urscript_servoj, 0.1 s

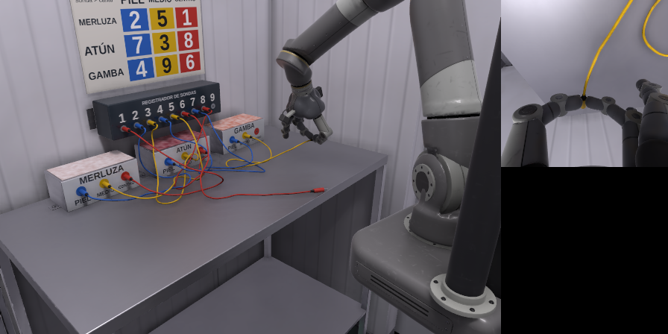R joints 26 17 26 109 -54 64 1, 572 -137 83, 10 -38 -92, 100 4 9, 4, tips 0 -16 158, 30 98 174, 0 12 160, -30 94 177. Torso joints 681. Base. Camera -266 682 475, 76 -52 -39, -58 -82 -2
servoj([0.4544, 0.2939, 0.4478, 1.9067, -0.9439, 1.1189, 0.0208])
rq_move(248)
set_thumb([0.000, -0.016, 0.158])
set_index([0.030, 0.098, 0.174])
set_middle([0.000, 0.012, 0.160])
set_ring([-0.030, 0.094, 0.177])
set_torso([0.681])
set_base([0.000, 0.000, 0.0000])

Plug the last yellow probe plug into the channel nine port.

servoj([0.5751, 0.2597, 0.5125, 1.8832, -0.7433, 1.0608, -0.3438])
rq_move(255)
set_thumb([0.000, -0.003, 0.149])
set_index([0.030, 0.094, 0.176])
set_middle([0.000, -0.008, 0.147])
set_ring([-0.030, 0.093, 0.177])
set_base([0.000, 0.000, -0.0001])
